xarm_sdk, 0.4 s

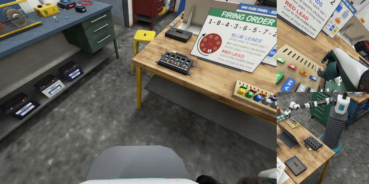R 440 -761 81, 0 0 -100, 81 -59 0, 15, tips 15 26 125, 15 68 126, 7 44 74, -10 40 66, -22 39 59. Base. Camera 101 -8 531, 59 0 -81, -1 -100 0
arm.set_servo_cartesian([439.7, -760.9, 80.5, -179.8, 0.0, 53.7])
arm.set_gripper_position(132)
arm.move_thumb(14.9, 25.7, 124.7)
arm.move_index(15.3, 67.7, 125.8)
arm.move_middle(6.7, 43.5, 74.2)
arm.move_ring(-10.2, 40.3, 66.3)
arm.move_little(-21.7, 39.3, 59.4)
base.move(0.0, 0.0, 0.0)

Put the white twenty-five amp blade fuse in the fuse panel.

arm.set_servo_cartesian([438.7, -763.3, 76.4, -179.9, 0.2, 53.7])
arm.move_thumb(14.7, 26.0, 124.5)
arm.move_index(15.0, 67.7, 125.4)
arm.move_middle(6.6, 43.7, 73.7)
arm.move_ring(-10.2, 40.5, 65.9)
arm.move_little(-21.4, 39.3, 59.4)
